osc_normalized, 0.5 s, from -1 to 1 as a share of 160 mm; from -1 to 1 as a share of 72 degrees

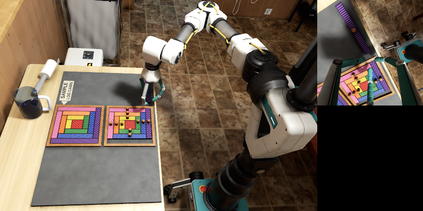R 425 -305 68, -1 1 -100, -53 85 1, 34, tips 0 -24 200, 20 12 200, -20 12 200. Base. Camera 529 456 953, -13 -63 -77, -99 7 11

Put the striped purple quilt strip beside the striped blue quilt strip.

[-0.005, -0.548, -0.033, -0.003, -0.002, 0.003, 0.61, 0.000, 0.000, 0.000, 0.000, 0.000, 0.000, 0.000, 0.000, 0.000, 0.000, 0.000, 0.000]
